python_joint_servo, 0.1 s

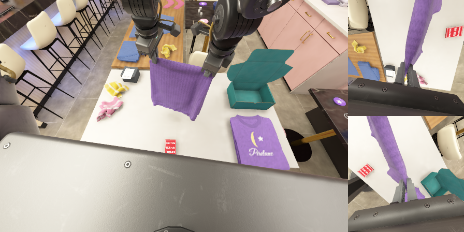R joints 128 11 -108 119 -67 10 -54, 474 -70 439, 32 3 -95, 90 -32 29, 7. L joints 126 19 -111 111 -71 14 77, 521 144 440, 26 2 -97, -94 22 -25, 8. Torso joints 850. Base. Head 8 62. Camera 106 9 748, 47 6 -88, 14 -99 0
right.servo_j([2.237, 0.192, -1.881, 2.072, -1.167, 0.178, -0.947])
right.gripper.move(0.007)
left.servo_j([2.199, 0.331, -1.941, 1.934, -1.243, 0.242, 1.350])
left.gripper.move(0.008)
torso.move(0.850)
base.move(0.000, 0.000, 0.000)
head.move(0.138, 1.083)

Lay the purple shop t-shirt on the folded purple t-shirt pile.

right.servo_j([2.234, 0.192, -1.884, 2.061, -1.167, 0.184, -0.960])
left.servo_j([2.195, 0.327, -1.944, 1.922, -1.243, 0.243, 1.343])
left.gripper.move(0.006)
base.move(-0.008, 0.000, -0.001)
